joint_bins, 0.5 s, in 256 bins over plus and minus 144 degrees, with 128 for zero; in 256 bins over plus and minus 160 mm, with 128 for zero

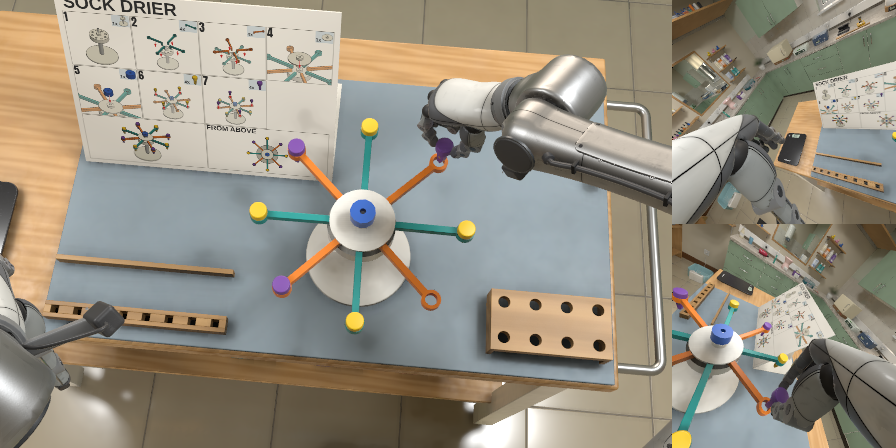R joints 5 106 -26 108 106 -28 -10, 518 -587 226, 0 1 -100, 95 32 1, 9, tips 16 32 134, 17 67 135, 7 48 68, -11 47 60. L joints 107 38 -65 96 -104 96 -101, 559 -50 483, 0 0 -100, -100 0 0, 104, tips 9 10 133, 25 -112 135, 6 -113 135, -11 -113 131. Torso joints 852. Base. Camera 258 -165 1165, 27 -23 -94, -64 -77 1

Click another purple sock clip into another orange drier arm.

128 125 127 128 124 129 129 0 128 128 128 128 128 128 128 128 128 128 128 128 128 128 128 128 128 128 128 255 128 128 128 128 128 128 128 128 128 128 128 128 128 128 128 128
